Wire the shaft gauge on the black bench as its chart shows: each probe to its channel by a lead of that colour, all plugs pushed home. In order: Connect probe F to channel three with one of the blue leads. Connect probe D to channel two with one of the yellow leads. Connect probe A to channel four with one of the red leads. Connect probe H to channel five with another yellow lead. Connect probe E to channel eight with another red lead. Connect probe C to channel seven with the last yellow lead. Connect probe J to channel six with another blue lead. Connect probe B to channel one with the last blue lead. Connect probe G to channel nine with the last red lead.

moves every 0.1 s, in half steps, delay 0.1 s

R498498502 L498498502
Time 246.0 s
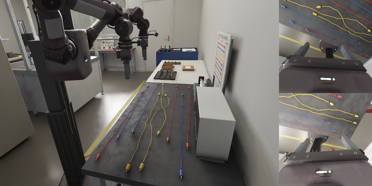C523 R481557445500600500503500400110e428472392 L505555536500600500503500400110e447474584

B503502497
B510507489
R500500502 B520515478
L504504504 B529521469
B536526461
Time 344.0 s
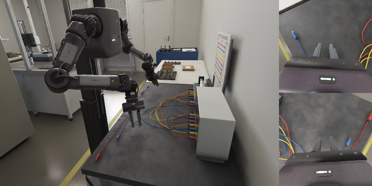C523 R486622427512587451403500477027e408550415 L529622581535587534568501427027e469546630

R426512500500528500500e457482506 L448512593500470498500e458438540
R432512501500528500500e461486508 L453512586500470500500e455452527
R439512502500530500500e467490511 L458512576500470500500e458468516
R452512501500530502500e472496517 L466512559502470498500e456490501
R464512500500528502500e475506524 L475512544502472498500e447512488
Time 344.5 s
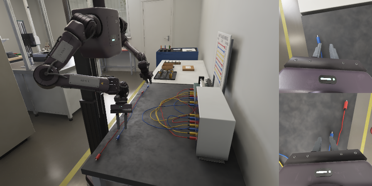C523 R468625428498587450400500505027e397546417 L516625604525587542586500449027e458531640

R476512501500528500500e483518532 L483510528500472500500e444532474
R486508501498526500500e490522535 L488506517500474500500e451542467
R492506501500518500500 L495504506502480500500e470534475
R498504500500510500500 L498504500502490500500
L498502498500496500500
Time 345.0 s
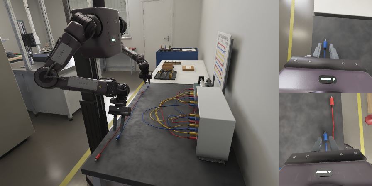C523 R463628428486587452404500527027e393549424 L513627610515587548595500470027e445538633

R500500500500502500500
hold
hold
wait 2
R498500498
R498500496 L498500498
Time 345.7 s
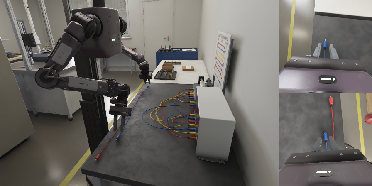C523 R463628428485587452404500529027e393550425 L513628610514587548596500471027e444539632

R498500498
L498498500
hold
R498502500 L498500502
R498510498500498498500 L498510504500498500500
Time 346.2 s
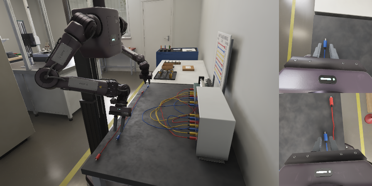C523 R463628428485587452404500529027e393550425 L513628609514587548596500471027e444539632

R497520494500496498500 L499522506500496498500
R495528491500496500500 L501530508500496498500
R497532492500496500500 L501534510500496500500
R497524494 L501526508
R496514496 L499514506e504504500
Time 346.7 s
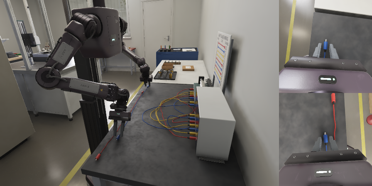C523 R463635426487586451403500526027e396549421 L513635612513587548597500474027e449539634

R496506500 Le498502500
L496500502
hold
R500500498500500500473 L500500500500500500473
hold
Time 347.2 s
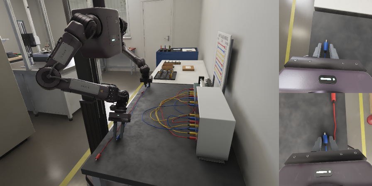C523 R462636426487587452403500526027e397549420 L513636612513587548597500474027e449540634

R498500500
hold
hold
hold
hold
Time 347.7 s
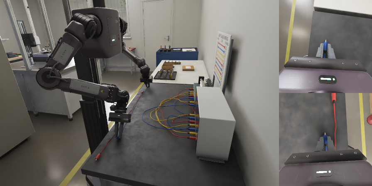C523 R463636425487587452403500526012e397549420 L513636612513587548597500474013e449540634

hold
R498486500 L498486500
R500470502500496500500 L498470498500504498500
R507454507500488500500 L503454492500512498500
R519442510498480500500e493484489 L513442487502520500500
R536446518498474500500 L528446479502528500500
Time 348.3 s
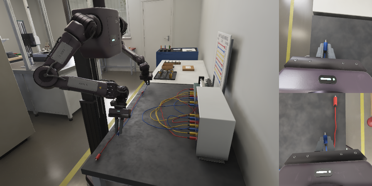C523 R464629426491587451402500519012e394548421 L514629611517587547595499468013e447537635

R556462526500470500500 L542460468500532500500
R577478532500468500500 L557478458500534500500
R588490539500468500500 L568490449500534500500
R594496544500468500500 L570496447500532500500
R594498546502468500500 L570498445500532500500
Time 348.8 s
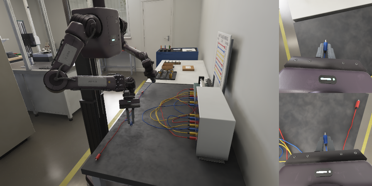C523 R484621435505586449401500490012e404552419 L529621600530586541580500440013e454539635

R592500544502468498500 L568500445500534500500
R592500544500466498500 L566498447498534500500
R592498544500466500500 L568498447498534500500
R592498544502468500500 L568498445498534500500e558512482
R594498544502468498500 L568498445500534500500
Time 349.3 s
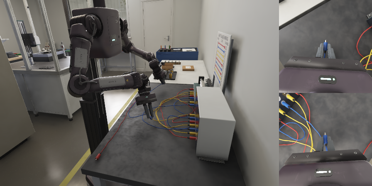C523 R510621448520586454409500459012e426560422 L549621585541586529557500418013e469544631

R594498544500468498500 L568498445500534500500
R592498544500468500500 L568498443498534500500
R592498544502468500500 L568496445498534498500
R592498544502468498500e587482517 L566496445500534498500
R590496544500468498500 L566496447500534500500
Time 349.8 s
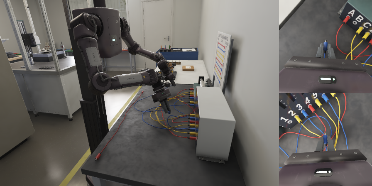C523 R538621460533586462426500433012e448560427 L569621569548586514527501404013e484548624

R583496537500468500500 L560496450498534500500
R571498534502468500500 L553498455498532500500e543498474
R558502526502466500500 L544500464500532500500
R548506517502466500500 L537504472500534500500
R540514506502468498500 L530514479500534500500
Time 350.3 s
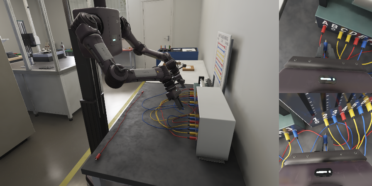C523 R559622470543587475450499413012e467553431 L585622557550587498495500400013e495549617

R532522499500470498500 L528520485500532498500
R523522494500476500500 L521522488500524498500
R515518494500484500500 L515518492500516500500
R509512495 L509510495
R504506496500498498500 L502506498500502500500
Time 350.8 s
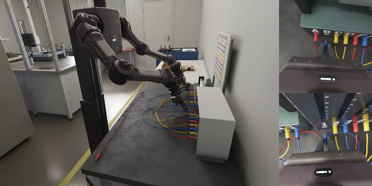C523 R567628469548587485471499404012e473548430 L592628554548587486472501404013e500548613

L500502498
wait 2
L498496500
R498498498
R505498494502500504500 L504496496
R511498493501498506500 L511494493
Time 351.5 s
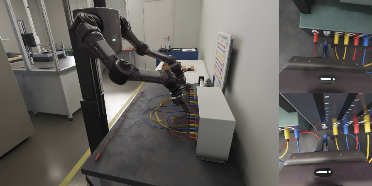C523 R567628469548586485471500404012e473548430 L593628554548587486471501404013e501548612

R515498494e519490512 L515496492
R515500494e519490510 L517498494
R517498494 L517496494
R517496494 L515496494
R519496492 L519496492
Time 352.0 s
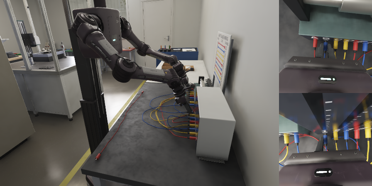C523 R572629468546588486472499404012e477547432 L597628552548587486471501404013e504549609

R525496491 L525496491
R525498491 L525496491
R525498491 L525498493
hold
L517496494
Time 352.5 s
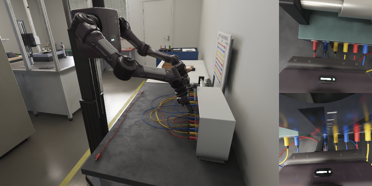C523 R573628467544589486472499404012e479546435 L599628552547587487471501404013e506549605

hold
hold
R511498495 L511496495
R504498496 L504496498
R500498498 L500496498
R498498498 L498496500
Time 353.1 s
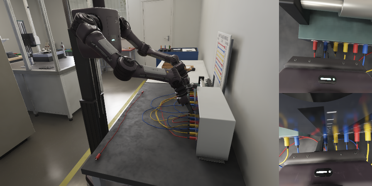C523 R574628467545588486472499404012e479546435 L599628552547587487471501404013e506549606

R496498498 L498496500
hold
hold
R498498498500500498512 L498496500498500498511
hold
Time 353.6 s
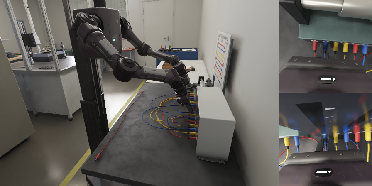C523 R573628467546588486472500404012e478546433 L599628552548587486471500404013e505549607

hold
hold
R496498500
hold
L496498498
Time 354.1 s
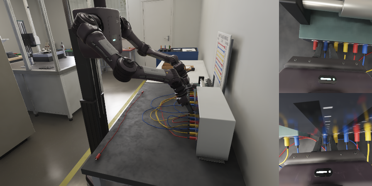C523 R573628467546588486472500404024e477546433 L599628552548586485471500404024e505549608

hold
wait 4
L496496498
hold
hold
hold
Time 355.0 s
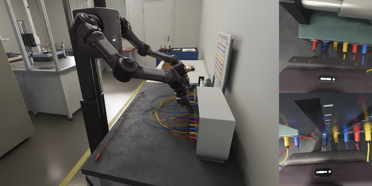C523 R573628467546588486472500404024e477546433 L599628552548586485471500404024e504549608

R492490501 L492490501
R486480503 L486480503
R476468501500506500500 L477468508502494500500
R464462498500512500500 L467460509502488500503
R453466489500518500500 L459466510500482500500
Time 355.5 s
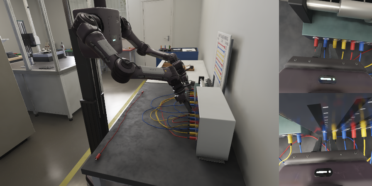C523 R570623468546587485469500405024e475547431 L596623553549586488474501403024e503548610

R444476476500524500500e472512483 L453476509500476500500e482498518
R431488465500528500500e462514478 L447488510500474500500
R420498453500528500500e446518474 L438496512500472500500
R411502446500528500500e435518471 L430500515500472500500
R405500444500528500500e430514473 L428498515500472500500
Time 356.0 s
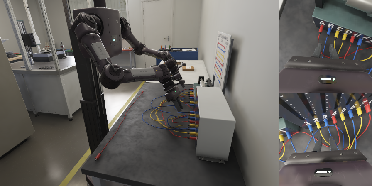C523 R552619459541588475447500415024e464551424 L581619556550586499498500400027e496548617

R403500444498528500500 L426498514500472500500
R403500444498528500500 L426498516500472500500
R405500444500528502500 L426500516500474500500
R406500442500528502500 L428500517500474500500
R404500442498528500500 L428500517500472500500
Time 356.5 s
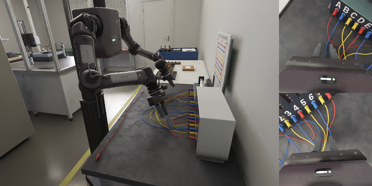C523 R525619443533588464426500432024e441554416 L560619561549587512524500403027e485549623

R403500444498528500500e427486482 L426500516502472500500
R405502444500528500500e431482485 L426502516502472500500
R405504444500528500500e429476485 L426504516500472500500
R405506446500528500500e425466484 L426506516500472500500
R405508446498528500500e425456484 L426508516500474500500
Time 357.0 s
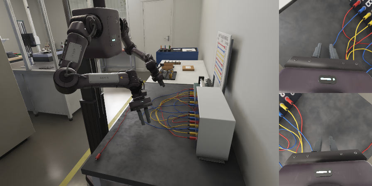C523 R499619427522587457411500454024e419549411 L540619565544587525550500413027e476548627

R403510444498528502500e432450481 L428510517500474500500
R403512444500528502500e435446483 L428512519500472500500
R405510446500528500500e437440489 L426512516500472500500
R405510446498528500500e438440494 L426510516502472500500
R405510446498528500500e444442498 L426510516500472500500
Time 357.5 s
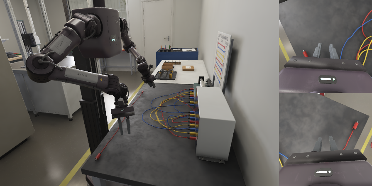C523 R472622412509587452402499480024e400534406 L520622570536586535571500429027e474544630

R405510448498526500500e458440496 L428510517500474502500
R412510453500526500500e466452500 L434510517500474502500
R424510458500528500500e460478520 L442512514500472500500
R439510467498528502500e449510543 L455512511500472500500
R452510477498528502500e450532557 L465510510500472500500
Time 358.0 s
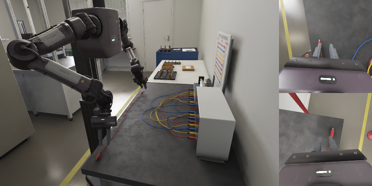C523 R449625398497587451400500507024e387520407 L502625574525587544587500451027e470544632

R469508485498528500500e459548564 L477508508500474500500
R483506492500526500500e471558565 L487508505500476500500
R494504499500518500500e485544547 L496506502500482500500
R498502502500510500500 L500504502500490500500
L500502502
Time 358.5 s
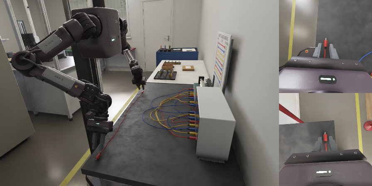C523 R443628395486587453404500528024e377532423 L498627575515587548596500471027e464547629

R500500502
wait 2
R500498502
hold
R500498502 L500500502
R500498502 L502502504
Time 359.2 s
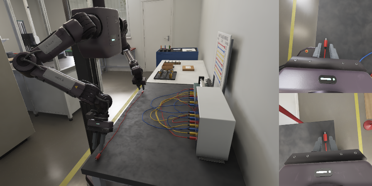C523 R444628395485587453404500529024e377533424 L498628575514587548596500471027e463548629

R500498502
R500498502
hold
hold
R498510498498500500500 L500510504
R496524496 L501522508
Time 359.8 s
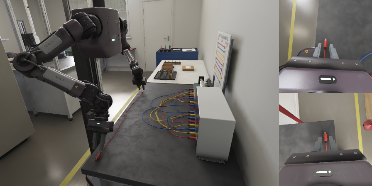C523 R444628395485587453404500529024e377533424 L498628575515587548596500471027e463548629

R499532494 L501530508
R497532492 L503534510
R497524494 L503526508
R498514498498500500500 L499516506
R498506500
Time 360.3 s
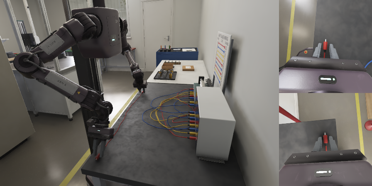C523 R443636393485586452404500529024e381533419 L499636577514586548596500471027e465549628

hold
hold
R498498502500500500476 L498500502500500500473
hold
hold
L500500500
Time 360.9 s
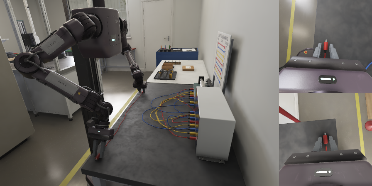C523 R443636393485586451404500529023e382533418 L499636578514586548596500471027e465549628

hold
hold
hold
hold
R500486502 L498486502
R502470502500496500500 L500472502500504500500
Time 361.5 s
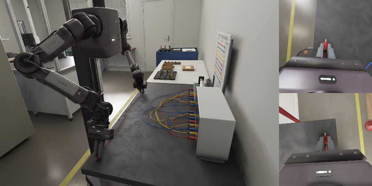C523 R443636393485586451404500529012e382533418 L499636577514587548596500471012e465549628

R510452503500486500500e486476497 L507454495500514500500
R522442504500478500500e489470489 L518442486500522500500
R542448504500470500500e502476482 L533448473500530500500e514496503
R562460506500466500500e519488476 L546462461500534500500e519510490
R584476507500464500500e535508472 L564478446500534500500e527526475
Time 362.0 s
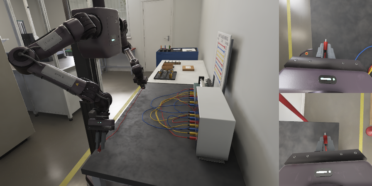C523 R449624394493586450401500513012e380527416 L503624574522587545590500456012e466546630

R599490510500464500500e549524471 L575490435500536500500e532536461
R603496511500464500500e555532474 L580496432500536500500e537536456
R605498511502464500500e557532478 L580498430498536500500e541532454
R603498513502464498500e556532484 L578498432498536498500e543528454
R603496513500464498500e556532488 L578498432498536498500e545522454
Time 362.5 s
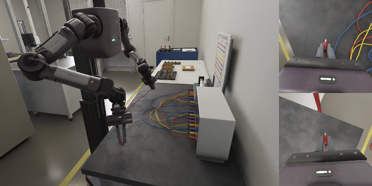C523 R476621396510586451402499479012e393533409 L524621556536587535569501428012e476555620

R603498513500464498500e557532492 L580498432498536500500e547518453
R603498513500464498500e559532498 L580498432500536500500
R603498513500464500500e560532500 L578498430500536500500
R605498513502464500500e564530501 L578498430498536500500
R605496513502464498500 L580498432498536500500
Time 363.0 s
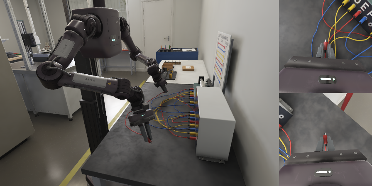C523 R505621399526586457416499446012e409543408 L547621536546586521541501409012e490559606

R601496513500464498500 L577498434498536500500
R591496512500464498500 L569498439498536500500
R579498510500464498500 L560498448498536500500
R565502509500464500500 L551502459498536500500
R554506506500464500500 L544508468500536500500
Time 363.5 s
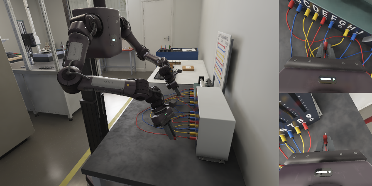C523 R533621401540587470439500421012e427548409 L567621518550587503507500400012e505555595

R542512500500464500500 L537516478500536500500
R534520498500466498500 L530520485498534500500
R524520497500474498500 L523520492498526500500
R516516498500482500500 L516518498500518500500
R510512499 L510512499
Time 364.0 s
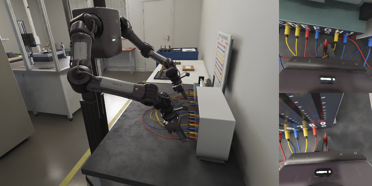C523 R545626401548586484467500405012e435548409 L578626511548587487475500403012e512550593

R504508500 L504506500
L502502502
hold
hold
hold
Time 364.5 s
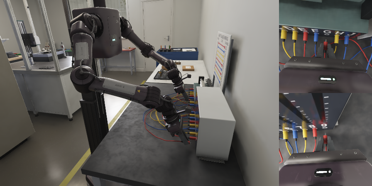C523 R546628400548587485471500404012e438548410 L579628511548587486472500404012e513550592

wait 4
R506498499 L504496498
R512496497 L511496495
R516496498 L515498495
R517498496 L517500496
R519498496 L517498496
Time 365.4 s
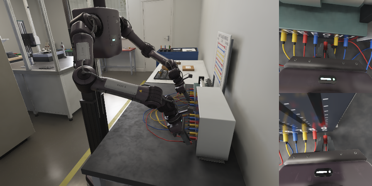C523 R549628399548587485471500404012e440549410 L582628510548587486472500404012e513550590

R517498496 L519498496
R521496494 L521496496
R525498493 L525496495498500498500
R525498493 L525498493
R525498493 L525498493
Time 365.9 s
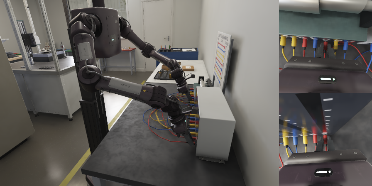C523 R552628398547587486471500404012e446549412 L585628509547587486471500404012e515549586

hold
hold
R510498497 L510496497
R504496498 L502496500
R500496500 L498496502e503496510
